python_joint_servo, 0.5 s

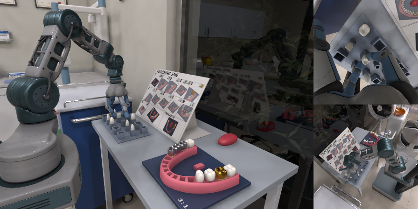R joints -83 50 25 102 5 54 117, 414 358 50, 0 -6 -100, 3 -100 6, 160, tips 0 -126 136, 19 0 159, 0 125 137, -18 0 158. Torso joints 590. Base. Camera 142 -542 383, 46 83 -30, 87 -49 0
arm.servo_j([-1.450, 0.871, 0.441, 1.788, 0.095, 0.942, 2.047])
arm.gripper.move(0.160)
arm.move_thumb(0.000, -0.126, 0.136)
arm.move_index(0.019, 0.000, 0.159)
arm.move_middle(0.000, 0.125, 0.137)
arm.move_ring(-0.018, 0.000, 0.158)
torso.move(0.590)
base.move(0.000, 0.000, 0.000)

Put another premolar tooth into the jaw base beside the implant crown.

arm.servo_j([-1.426, 0.860, 0.318, 1.768, 0.119, 1.080, 1.987])
arm.move_index(0.007, 0.000, 0.154)
arm.move_middle(0.000, 0.125, 0.136)
arm.move_ring(-0.006, 0.000, 0.152)
